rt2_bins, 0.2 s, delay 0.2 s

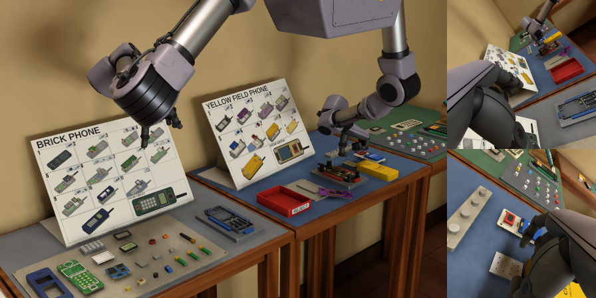R 281 -462 38, 2 0 -100, -15 -99 -1, 25, tips 15 19 109, 23 75 110, 5 44 74, -11 40 66, -27 38 60. L 320 280 293, 0 -17 -98, -18 97 -17, 96, tips 15 12 123, 26 -105 124, 5 -106 125, -16 -106 122, -40 -102 103. Base. Camera -834 987 767, 73 -58 -36, -63 -78 -3

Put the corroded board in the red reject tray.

0 123 162 129 127 129 131 187 128 128 128 128 128 128 128 128 128 128 128 128 128 128 128 128 128 128 128 128 128 0 128 128 128 128 128 128 128 128 128 128 128 128 128 128 128 128 128 128
